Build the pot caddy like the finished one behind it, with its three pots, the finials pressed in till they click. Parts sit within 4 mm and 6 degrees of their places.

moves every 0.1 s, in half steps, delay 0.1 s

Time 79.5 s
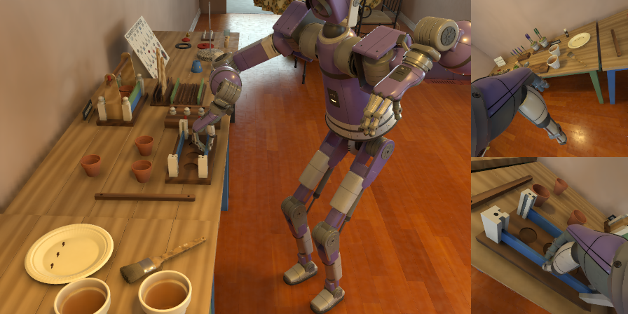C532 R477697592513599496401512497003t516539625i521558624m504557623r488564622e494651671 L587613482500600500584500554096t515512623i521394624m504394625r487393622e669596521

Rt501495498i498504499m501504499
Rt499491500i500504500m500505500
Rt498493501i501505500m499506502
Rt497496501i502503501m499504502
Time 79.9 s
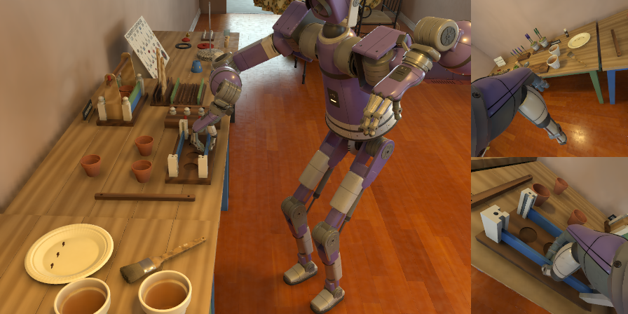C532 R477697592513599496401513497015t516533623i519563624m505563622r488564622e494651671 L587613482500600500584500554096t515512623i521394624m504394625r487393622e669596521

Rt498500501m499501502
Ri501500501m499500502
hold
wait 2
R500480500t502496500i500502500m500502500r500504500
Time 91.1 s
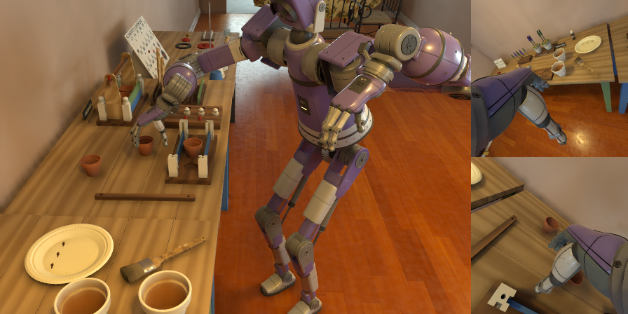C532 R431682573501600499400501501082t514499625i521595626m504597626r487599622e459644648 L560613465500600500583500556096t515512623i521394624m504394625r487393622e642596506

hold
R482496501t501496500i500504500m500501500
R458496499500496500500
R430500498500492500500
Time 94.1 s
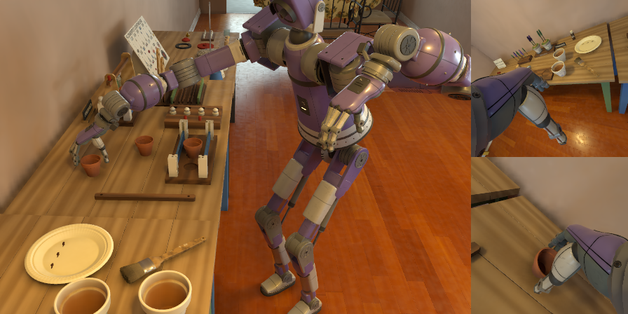C532 R380696568500600500401500486077t516501625i522595626m504591626r487599622e457640626 L560613465500600500583500556096t515512623i521394624m504394625r487393622e642596506

Rt501519500i501490501m500491499
Rt501519499i500490500m500491499
Rt500518499i500490500m500491499
hold
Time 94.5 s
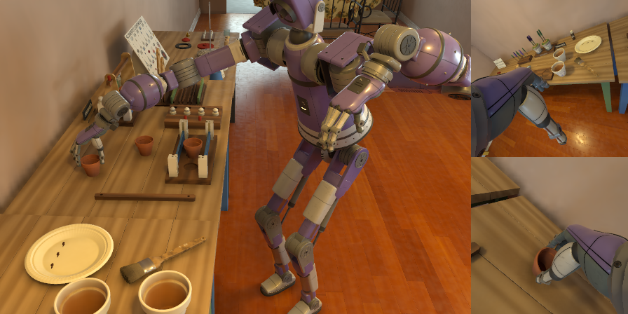C532 R380696568500600500401500486059t518514627i524587628m502588626r487599622e457640626 L560613465500600500583500556096t515512623i521394624m504394625r487393622e642596506

hold
R500486500
R500472500i499492500
R500466500
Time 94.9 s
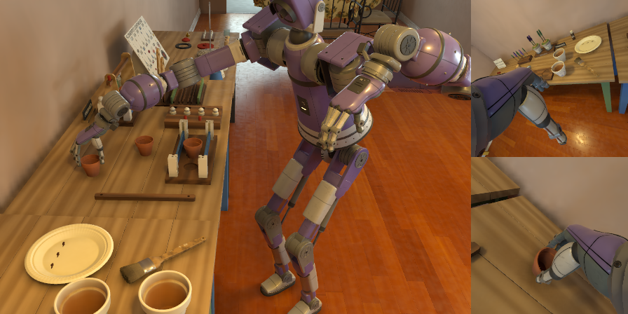C532 R380696568500600500401500486058t518514627i524586628m502588626r487599622e457640626 L560613465500600500583500556096t515512623i521394624m504394625r487393622e642596506

R501474502
R500484500
hold
hold
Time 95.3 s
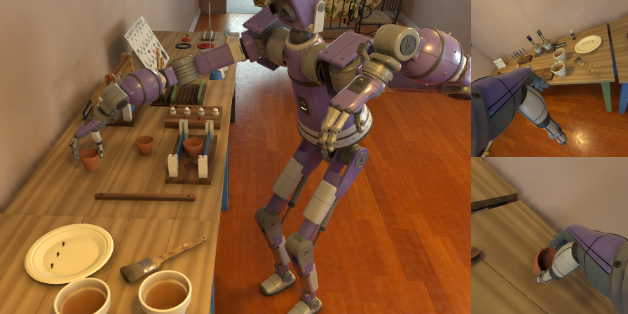C532 R380690568500600500401500486058t518514627i524586628m502588626r487599622e456638627 L560613465500600500583500556096t515512623i521394624m504394625r487393622e642596506

hold
R517490502
R538482502
R562476504500504500500e498502554
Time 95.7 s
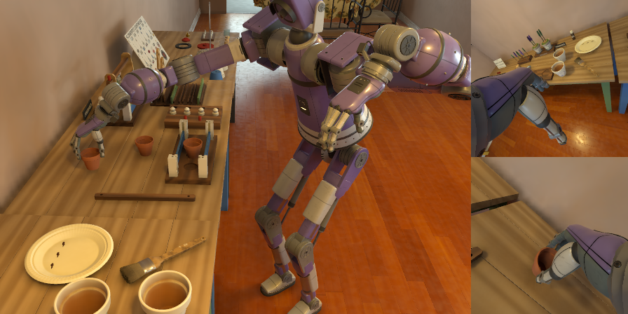C532 R382689568500600500401500486058t518514627i524586628m502588626r487599622e456638628 L560613465500600500583500556096t515512623i521394624m504394625r487393622e642596506

R585476507500508500500
R598476511500510500500
R607476511502512499500
R608478512501514497500
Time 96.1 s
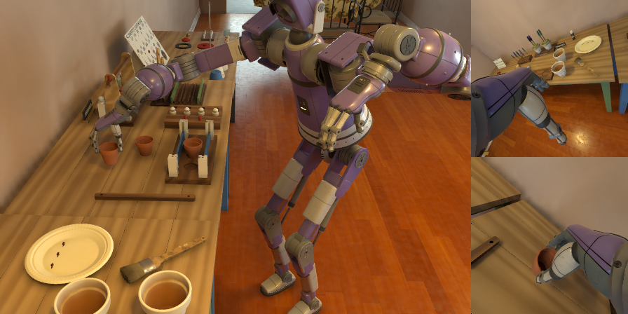C532 R400684570499600500400499492058t518514627i524586628m502588626r487599622e456640640 L560613465500600500583500556096t515512623i521394624m504394625r487393622e642596506

R610478516501516497500e506504531
R607478522501514497500e505502529
R608476528501514497500e507504524
R609480526501516497500e507508512
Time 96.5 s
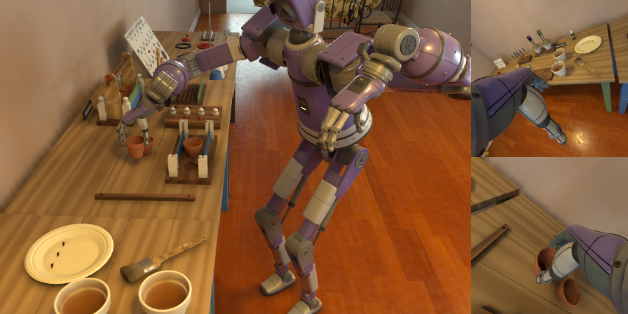C532 R422679573499600500400499502058t518514627i524586628m502588626r487599622e458641647 L560613465500600500583500556096t515512623i521394624m504394625r487393622e642596506

R608480517501516497500e502508496
R610486504501514497500e493492476
R610494491501512497500e474448462
R608508484502514499500e466418444
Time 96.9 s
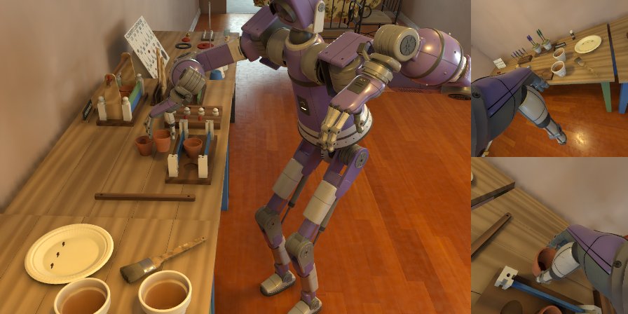C532 R444676576500600499401500512058t518514627i524586628m502588626r487599622e458642648 L560613465500600500583500556096t515512623i521394624m504394625r487393622e642596506

R601526487503516498500e472424431
R575548490502514496500e488458438
R551562492501512497500e496484449
R523558496501508497500e498494469
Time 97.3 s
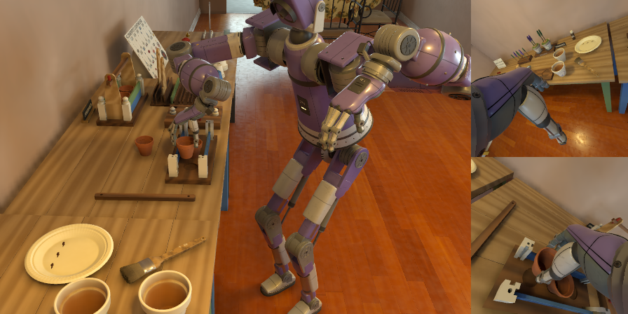C532 R462683573500600500402500522058t518514627i524586628m502588626r487599622e453629636 L560613465500600500583500556096t515512623i521394624m504394625r487393622e642596506

R508540498e500492479
R500520500500502500500e500492491
hold
hold
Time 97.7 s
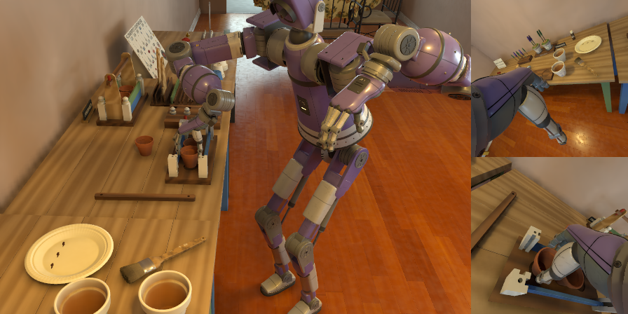C532 R464690573501600500403501525058t518514627i524586628m502588626r487599622e453628631 L560613465500600500583500556096t515512623i521394624m504394625r487393622e642596506

hold
R499504498
R499512498501500497500e499492494
R501516497e498490492
R499514498e498490492
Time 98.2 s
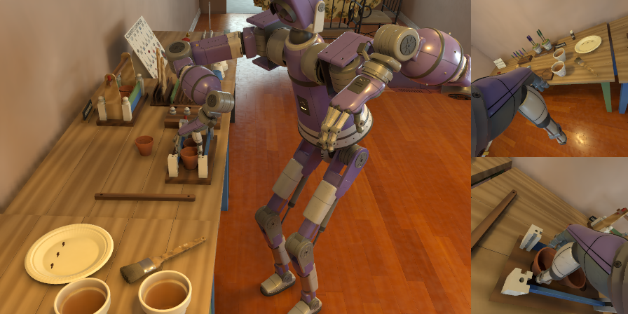C532 R464691573502600500403502525058t518514627i524586628m502588626r487599622e453627630 L560613465500600500583500556096t515512623i521394624m504394625r487393622e642596506

R500510500e500496496
hold
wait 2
Rt499496498i500505500m500509500
Rt498497498i500506500
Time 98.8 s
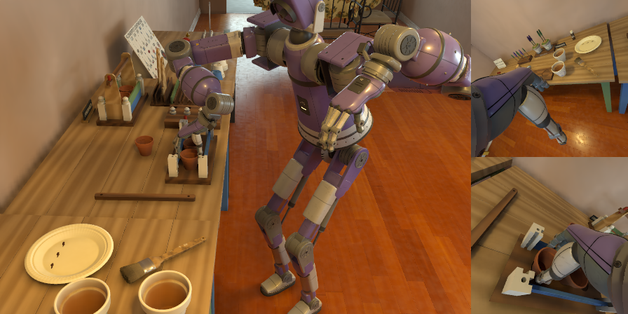C532 R464693573502600500403502525058t518514627i524586628m502588625r487599622e453626629 L560613465500600500583500556096t515512623i521394624m504394625r487393622e642596506

Ri500508499m500509500
Rt498492498m500507500
Rt499487498i500501500m500502500
Rt499489499i500499500
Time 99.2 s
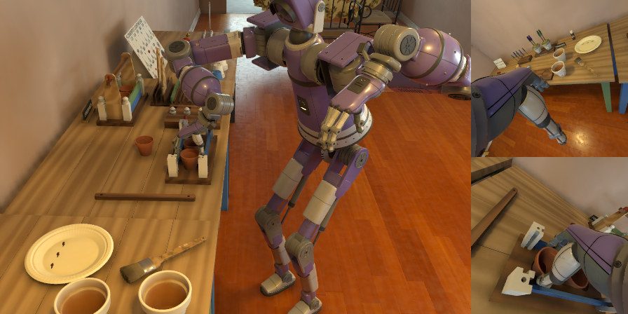C532 R464693573502600501403502525070t516510625i524593627m502598626r487599622e453626629 L560613465500600500583500556096t515512623i521394624m504394625r487393622e642596506

Ri500497501m500498500
hold
Ri500499500
Ri499504499m501500500
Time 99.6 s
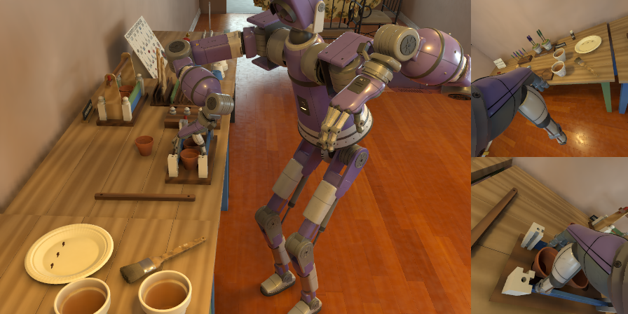C532 R464693573502600501403502525080t515499624i524591628m502598626r487599622e453626629 L560613465500600500583500556096t515512623i521394624m504394625r487393622e642596506

Ri498504499
Ri498504499m502501500
Ri498504499
Ri499504499
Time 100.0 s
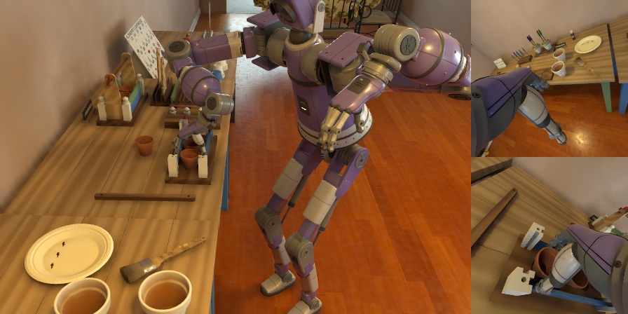C532 R464693573502600501403502525082t515499624i522594627m503598626r487599622e453626629 L560613465500600500583500556096t515512623i521394624m504394625r487393622e642596506

R500498500i499503499
R500482500i500502499
R497464499e496468498
R487458498i500499500e495452498
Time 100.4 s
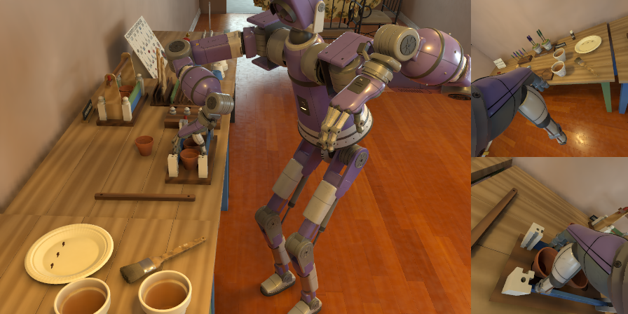C532 R464692573502600501403502525084t515499624i521598626m504598626r487599622e453626630 L560613465500600500583500556096t515512623i521394624m504394625r487393622e642596506

R472462495i500498500e493452508
R445468492500498500500
R420468488i500498500
R405470483i500498500
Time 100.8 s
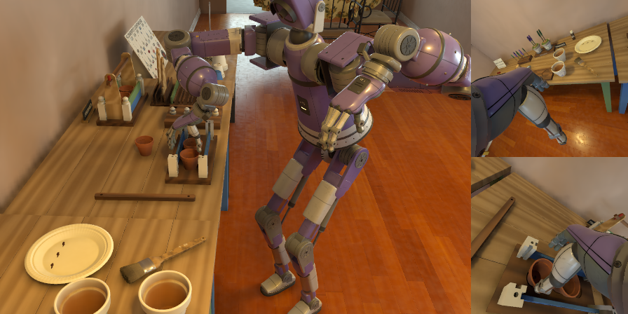C532 R458684572502600500403502524083t515499624i521596626m504598626r487599622e451617631 L560613465500600500583500556096t515512623i521394624m504394625r487393622e642596506

R399474479499498503500e499476514
R400480478e499480507
R409484478e500486496
R431492484
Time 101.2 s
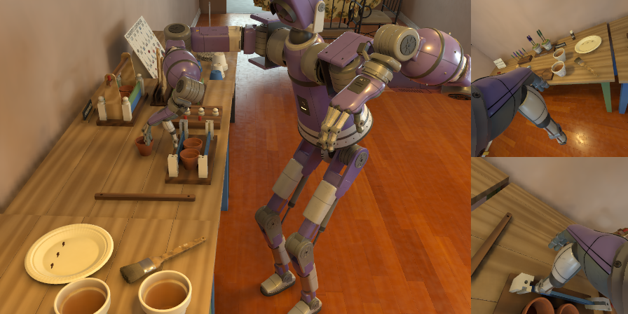C532 R439679568501600500403501523082t515499624i521595626m504598626r487599622e451612634 L560613465500600500583500556096t515512623i521394624m504394625r487393622e642596506

R455500489
R478502494
hold
hold
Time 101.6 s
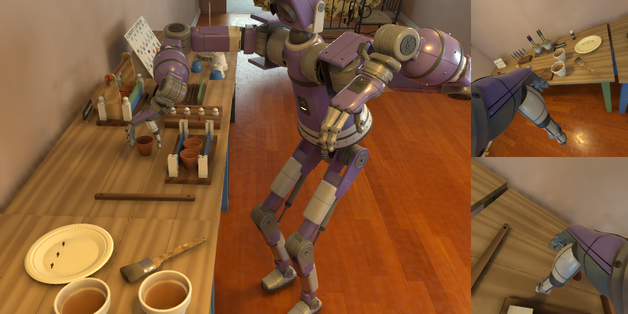C532 R428678565501600500403501523082t515499624i521595626m504598626r487599622e451612633 L560613465500600500583500556096t515512623i521394624m504394625r487393622e642596506

R500500500
B499500500
B493497500
B481492500
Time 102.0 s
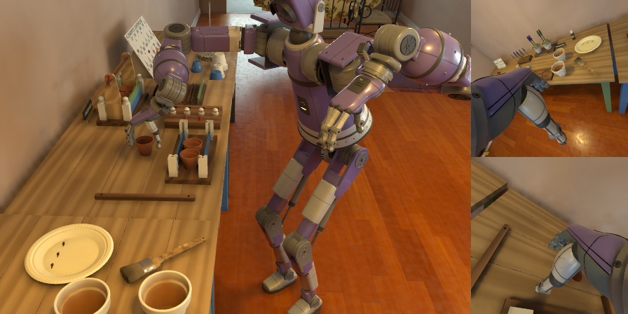C532 R428678565501600500403501523082t515499624i521595626m504598626r487599622e451612633 L560613465500600500583500556096t515512623i521394624m504394625r487393622e642596506

B467486499
B456482499
B447478499
B442476499
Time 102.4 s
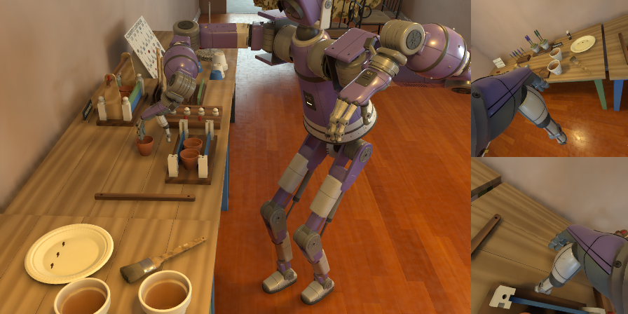C532 R436678578501600500403501523082t515499624i521595626m504598626r487599622e458612644 L568613478500600500583500555096t515512623i521394624m504394625r487393622e648596516

B439475499
B442476499
B447478499
B457482499
